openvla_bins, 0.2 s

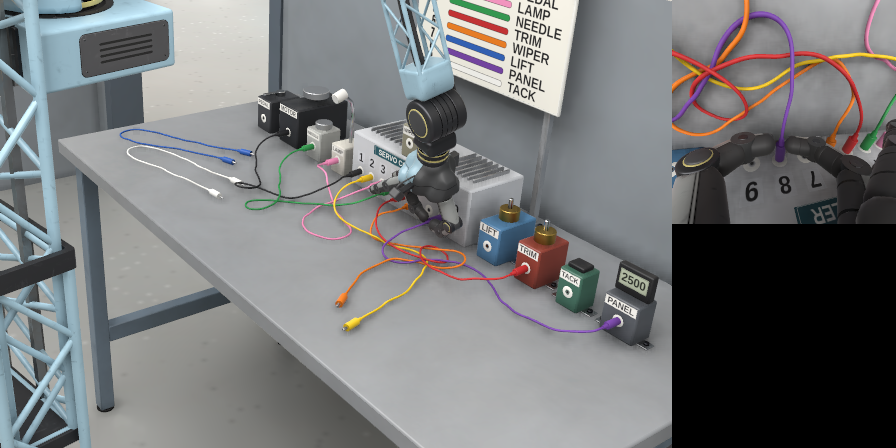R 181 -4 1864, 1 68 73, -61 -57 54, 10, tips 0 -23 158, 30 126 156, 0 11 159, -30 127 155. Camera 866, 4 -89 -45

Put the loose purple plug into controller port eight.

125 129 126 129 132 128 22 128 128 128 128 128 128 128 129 128 128 128 128
